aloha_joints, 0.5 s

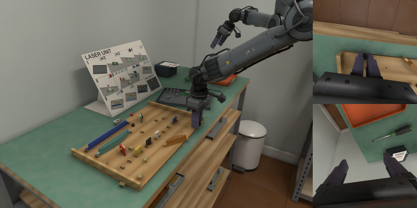R joints -9 -6 41 109 -55 -66 16, 397 -401 203, 48 -1 -88, 1 100 0, 94. L joints -43 5 1 102 -9 -60 14, 130 266 23, 0 0 -100, -6 100 0, 13. Torso joints 727. Base. Camera -256 975 499, 58 -69 -44, -76 -64 0
[-0.742, 0.095, 0.010, 1.787, -0.152, -1.039, 0.244, 0.14, -0.162, -0.113, 0.719, 1.911, -0.958, -1.151, 0.271, 1.00, 0.727, 0.000, 0.000, 0.000]

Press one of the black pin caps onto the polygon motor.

[-0.782, 0.085, 0.020, 1.894, -0.169, -1.107, 0.253, 0.00, -0.161, -0.112, 0.720, 1.910, -0.959, -1.151, 0.271, 1.00, 0.727, 0.000, 0.000, 0.000]
